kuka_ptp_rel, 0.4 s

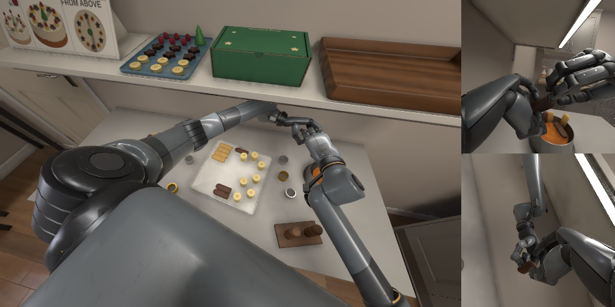R joints 8 34 -41 117 -22 -28 17, 571 -47 211, 79 3 -61, 40 74 54, 25, tips 17 26 123, 25 67 125, 6 67 125, -13 40 66. L joints 48 25 -37 60 127 -58 -39, 610 -52 173, -38 -76 -53, -63 63 -45, 12, tips 17 -26 107, 26 -65 108, 6 -44 71, -13 -40 63. Torso joints 736. Base. Head 30 56. Camera 112 35 659, 48 28 -83, 50 -87 0

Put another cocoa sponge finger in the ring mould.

R: PTP_REL {A1 0.75, A2 -2.62, A3 0.71, A4 -4.55, A5 -1.07, A6 2.71, A7 0.30}
R: GRIP(22.1)
R: SET_thumb({thumb_x 0.1, thumb_y -2.3, thumb_z 0.0})
R: SET_index({index_x -0.2, index_y -1.9, index_z 0.0})
R: SET_ring({ring_x 0.0, ring_y 0.0, ring_z -0.2})
L: PTP_REL {A1 -0.05, A2 0.07, A3 -0.04, A4 0.19, A5 -0.01, A6 0.09, A7 0.07}
L: GRIP(10.6)
